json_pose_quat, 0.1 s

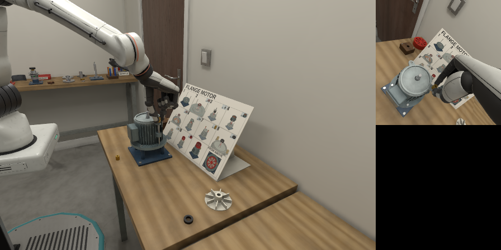R 611 -119 196, 1 1 -100, 86 50 1, 1, tips 19 50 177, 23 80 179, 9 63 100, -14 58 89, -30 58 80. Base. Camera 459 -889 512, 30 86 -41, 95 -32 3
{"arm": {"position": [0.611, -0.119, 0.196], "rotation": [0.001, 0.499, 0.867, 0.005], "gripper": 0.001, "thumb": [0.019, 0.050, 0.177], "index": [0.023, 0.080, 0.179], "middle": [0.009, 0.063, 0.100], "ring": [-0.014, 0.058, 0.089], "little": [-0.030, 0.058, 0.080]}, "base": [0.000, 0.000, 0.000]}

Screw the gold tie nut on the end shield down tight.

{"arm": {"position": [0.611, -0.118, 0.196], "rotation": [0.000, 0.499, 0.866, 0.006], "gripper": 0.005, "thumb": [0.022, 0.046, 0.177], "index": [0.022, 0.085, 0.179]}}
